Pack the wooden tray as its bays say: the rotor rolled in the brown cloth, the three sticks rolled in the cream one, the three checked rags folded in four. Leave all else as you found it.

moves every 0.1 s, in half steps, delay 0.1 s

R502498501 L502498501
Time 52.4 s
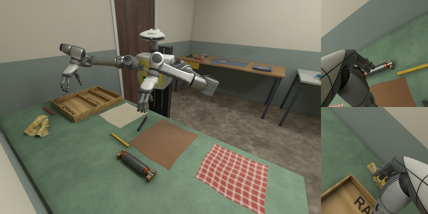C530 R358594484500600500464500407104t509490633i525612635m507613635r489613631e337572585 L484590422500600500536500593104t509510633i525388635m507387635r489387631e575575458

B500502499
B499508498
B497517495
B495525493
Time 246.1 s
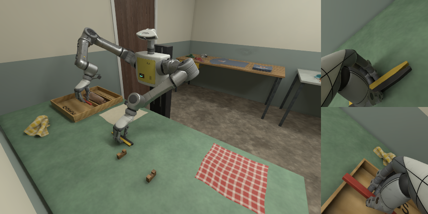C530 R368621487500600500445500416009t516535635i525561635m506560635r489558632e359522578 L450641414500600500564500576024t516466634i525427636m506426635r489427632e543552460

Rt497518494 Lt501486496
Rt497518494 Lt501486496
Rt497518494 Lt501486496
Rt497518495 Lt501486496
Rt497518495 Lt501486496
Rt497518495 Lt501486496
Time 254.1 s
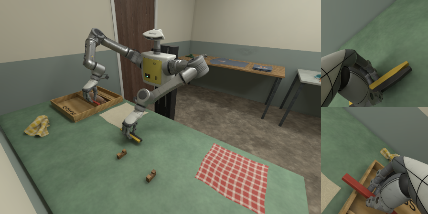C530 R381621488500600500445500417009t516535636i525561635m507560635r488559631e373522579 L462636416500600501565499576024t516466634i525427635m506426635r488427632e557548462

Rt497518494 Lt502486496 B496505500
R500498503t497518494 Lt502486496 B496506499
Rt497518495 Lt502486496 B495506499
Rt497518495 Lt502486496 B494507500
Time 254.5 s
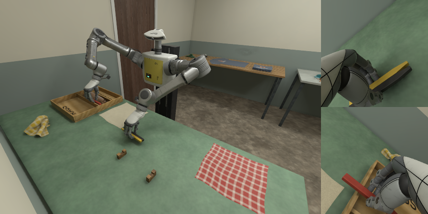C530 R384621488500600500444500417009t516535635i525561635m507560635r488559631e375522579 L465636417500600500565500576024t516466634i525427635m506426635r488427632e559548462

Rt497518495 Lt502486496 B494508500
Rt497518494 Lt502486496 B494508499
Rt497519494 Lt502486496 B493508499
Rt496518494 Lt502486496 B493508499
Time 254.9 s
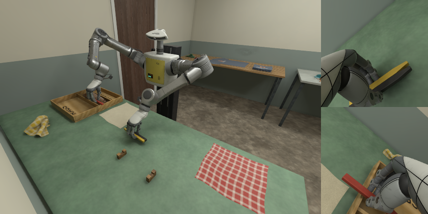C530 R388621488500600500444500417009t516535635i525561635m507560635r488559631e379522580 L469636417500600500565500576024t516466634i525427635m506426635r488427632e563548462

Rt496518494 Lt502486496 B494508500
Rt496518494 Lt502486496 B494507500
Rt496518494 Lt502486496 B495506499
Rt496518494 Lt502486496 B495505499
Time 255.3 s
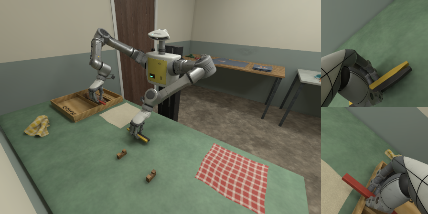C530 R392621489500600500444500417009t516535635i525561635m507560635r488559631e383522580 L473636417500600501565499576024t516466634i525427635m506426635r488427632e567548462

Rt496518494 Lt502486496 B496505500
Rt496518494 Lt502486496 B497504500
Rt496518495 Lt502486496
Rt496518495 Lt502486496
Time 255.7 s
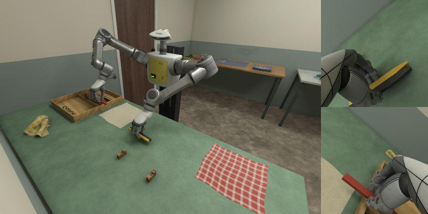C530 R394621489500600500444500417009t516535635i525561635m507560635r488559631e386522580 L475636417500600500565500576024t516466634i525427635m506426635r488427632e569548462

Rt496518494 Lt502486496 B499501500
Rt496519494 Lt502486496 B498502500
Rt496519494 Lt502486496 B498503500
Rt496518494 Lt502486496 B497504500
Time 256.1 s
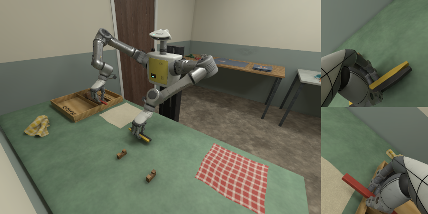C530 R395621489500600500444500417009t516535635i525561635m507560635r488559631e386523580 L475636417500600500565499576024t516466634i525427635m506426635r488427632e570548462

Rt496518494 Lt502486496 B496505499
Rt496518494 Lt502486496 B495506499
Rt496518494 Lt502486496 B494507500
Rt496518494 Lt502486496 B494508500
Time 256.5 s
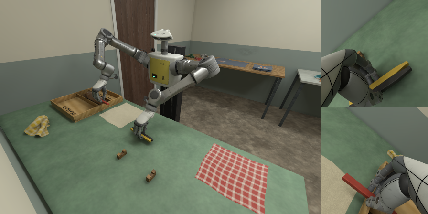C530 R397621489500600500444500417009t516535635i525561635m507560635r488559631e389522581 L478636417500600500565499576024t516466634i525427635m506426635r488427632e573548462

Rt496518494 Lt502486496 B493508499
Rt496518494 Lt502486496 B493508499
Rt496518494 Lt502486496 B493508500
Rt496518494 Lt502486496 B494508500
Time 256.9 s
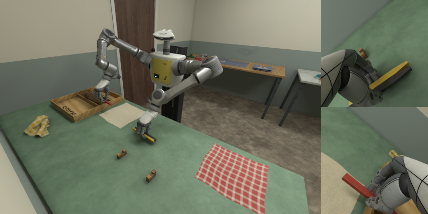C530 R402621490500600500444500417009t516535635i525561635m507560635r488559631e393522581 L482636418500600500566500576024t516466634i525427635m506426635r488427632e577548462

Rt496518494 Lt502486496 B494507499
Rt496518494 Lt502486496 B495507499
Rt496518495 Lt502486496 B495506500
Rt496518495 Lt502486496 B496505500
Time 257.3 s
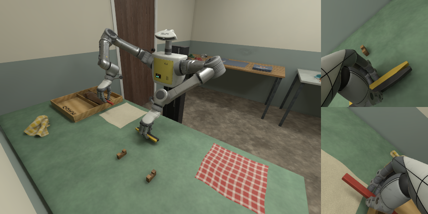C530 R406621490500600500444500417009t516535635i525561635m507560635r488559631e397522581 L486636418500600500566500575024t516466634i525427635m506426635r488427632e580548462

Rt496518494 Lt502486496 B497503500
Rt496519494 Lt502486496 B498502500
Rt496519494 Lt502486496
Rt496518494 Lt502486496
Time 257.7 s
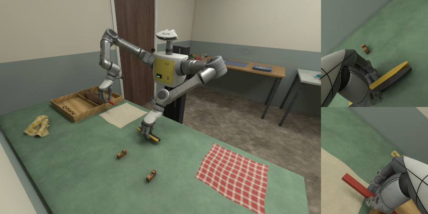C530 R407621490500600500444500417009t516535635i525561635m507560635r488559631e399522581 L488636418500600500566499575024t516466634i525427635m506426635r488427632e583548462

Rt496518494 Lt502486496
Rt496518494 Lt502486496
Rt496518494 Lt502486496
Rt496518494 Lt502486496
Rt496518494 Lt502486496
Rt496518494 Lt502486496
Rt496518494r501499500 Lt502486496
Rt496518494 Lt502486496
Rt496518494 Lt502486496
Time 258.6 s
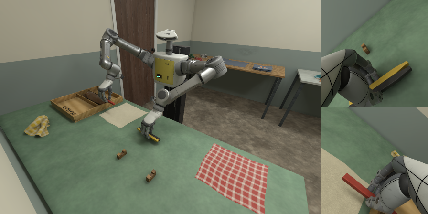C530 R407621490500600500444500417009t516535635i525561635m507560635r488559631e400522581 L488636418500600500566499575024t516466634i525427635m506426635r488427632e583548462

Rt496518494r500498499 Lt502486496
Rt496518494 Lt502486496
Rt496518494 Lt502486496
Rt496518494r500499500 Lt502486496
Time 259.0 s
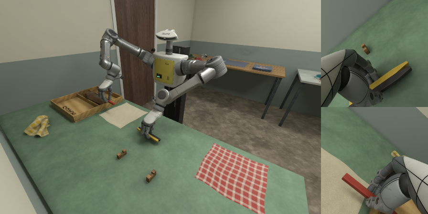C530 R407621490500600500444500417009t516535635i525561635m507560635r489559631e400522581 L488636418500600500566499575024t516466634i525427635m506426635r488427632e583548462

Rt496518494
Rt496518494
R495498506t496518494r500498499 L495496509
R486498515t496518495 L485494529500498500500
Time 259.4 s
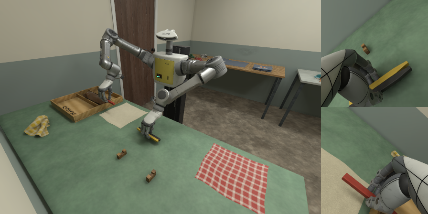C530 R407621490500600500444500417009t516535635i525561635m507560635r489559631e400522581 L488636418500600500566499575024t516466634i525427635m506426635r488427632e583548462

R477500523t496518495 L476492544i498509498
R474500528t496518494r500499500 L471492551500498500500
R475500526t496519494 L471492551500498500500
R478500526500498500500t496519494 L472494549500498500500t502486496r500502500
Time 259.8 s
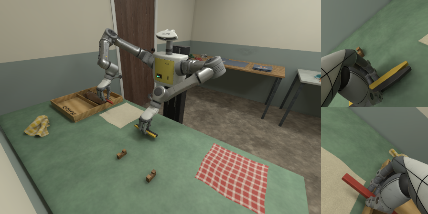C530 R403621494500600500444500417009t516535635i525561635m507560635r489559631e397523586 L483635427500600501564500576024t516466634i524426636m506426635r488427632e581548462

R479500524t496518494r500498499 L473494548500498500500t502486496e470496497
R480498523t496518494 L472494549500496500500t502486496
R483498522t496518494 L471494551t502486496r500503499
R486500522t496518494 L472496549500498500500t502486496
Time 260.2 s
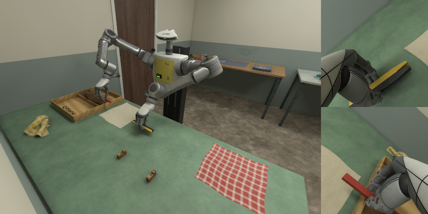C530 R398621499500600500445500417009t516535635i525561635m507560635r489559631e394523591 L476634436500600500563500578024t516466634i524426636m506426635r488427632e576548461

R487500520t496518494 L472496549500498500500t502486496
R488500519t496518494 L472496546500498500500t501486496
R489500517t496518494 L471496548500498500500t501486496e456494499
R493500515500498500500t496518494 L471498548t501486496e456496499
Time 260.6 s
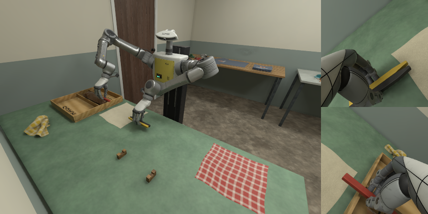C530 R395622503500600500445500417009t516535635i525561635m507560635r489559631e392524595 L470634446500600500561500579024t516466634i524426636m506426635r488427632e570548460

R496500515t496518494r500499500 L471498548501498498500t501486496
R499502512t496518494 L472498546t501486496
R500500510t496518494 L472498546500498500500t501486496
R501500511t496518494r500498499 L471498548t501486495i500510497
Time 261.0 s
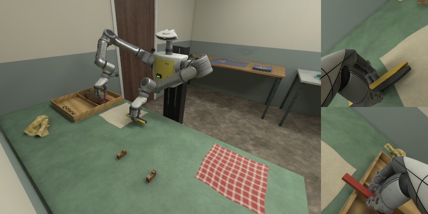C530 R394622505500600500445500416009t516535635i525561635m507560635r489559632e391524598 L464634456500600501560499580024t516466634i524426636m506426635r488427632e562548460

R503500512t496518495 L471500548t501486495
R503502512t496518495 L472500546t501486496e454502505
R503502512t496518494e501498498 L472502546t501486496e451500508
R504500511t496519494 L471502548t501486496
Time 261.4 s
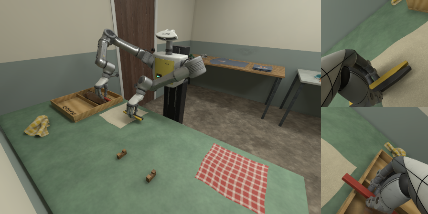C530 R394623507500600500445500416009t516535635i525561635m507560635r489559631e391524599 L457634466500600500560500580024t516466633i525427635m506426635r488427632e553548460

R506500512t496519494 L471504548t501486496
R507502513t496518494 L472506546t501486496
R507502513t496518494 L470504545t501486496
R506502512t496518494 L470504545t501486496e447508512
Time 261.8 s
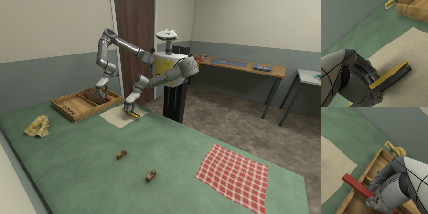C530 R395624509500600500445500416009t516535635i525561635m507560635r489559631e391523600 L451635476500600501560499580024t516466633i525427635m506426635r488427632e543549462

R507502513t496518494 L471506548t501486496e450504512
R509502512t496518494 L471506548t501486496e448508515
R508502509t496518494 L475504539t501486496e457508513
Rt496518494 L487502520t501486496
